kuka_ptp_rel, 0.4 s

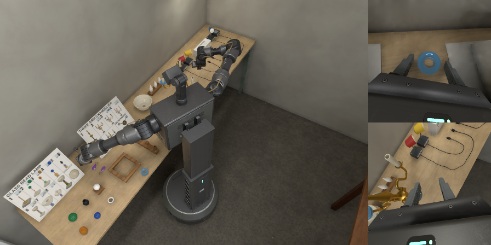R joints 116 63 -126 121 -67 -35 -9, 538 -481 328, 57 -29 -77, -47 -88 -1, 46. L joints 51 63 -117 57 16 3 -75, 519 660 20, 68 3 -73, 4 -100 0, 76. Torso joints 935. Base. Camera -777 507 1752, 50 -31 -80, -57 -82 -4

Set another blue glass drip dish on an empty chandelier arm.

R: PTP_REL {A1 -0.07, A2 -0.10, A3 0.01, A4 -0.15, A5 0.07, A6 0.05, A7 -0.06}
L: PTP_REL {A1 -0.17, A2 -0.43, A3 0.10, A4 -0.76, A5 -0.09, A6 0.42, A7 0.22}
L: GRIP(71.3)
